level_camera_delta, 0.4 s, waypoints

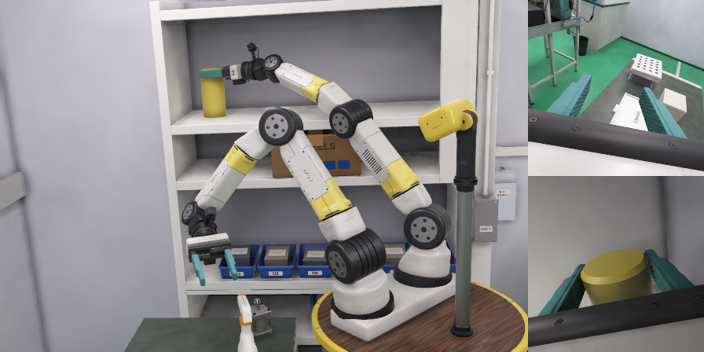R -205 180 2202, -89 5 44, 45 1 90, 81. L -148 617 1411, 26 31 -91, -96 0 -27, 70. Camera 1709, -1 25 97, 100 6 0

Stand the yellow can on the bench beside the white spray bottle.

R507480496501500500490 L500500500
